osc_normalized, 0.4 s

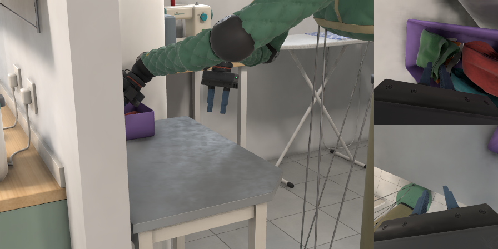R 480 -144 93, 20 19 -96, 71 -70 0, 36. L 814 -262 78, 70 12 -70, -69 -12 -71, 20. Base. Camera 1019 1442 560, -25 -92 -30, -96 27 -2

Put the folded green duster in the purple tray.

[0.000, 0.000, 0.000, 0.000, 0.000, 0.000, 0.34, -0.078, -0.009, 0.093, -0.009, 0.021, -0.002, 0.64, 0.000, 0.000, 0.000]
